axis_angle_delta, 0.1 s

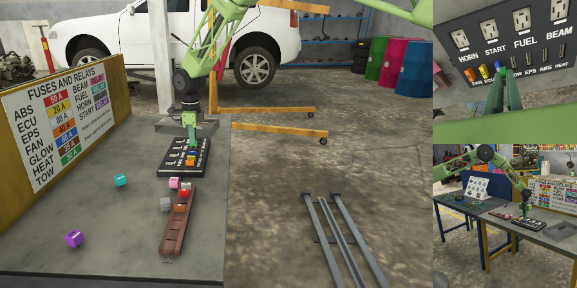R 995 -223 73, -1 1 -100, 39 -92 -1, 8. Base. Camera 484 572 510, 42 -81 -42, -89 -45 -2

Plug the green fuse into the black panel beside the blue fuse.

position: 0.9 -1.8 -1.4; rotation: -0.61 -0.79 0.01 0.4; gripper: 0.0
base: 0.0 0.0 0.0
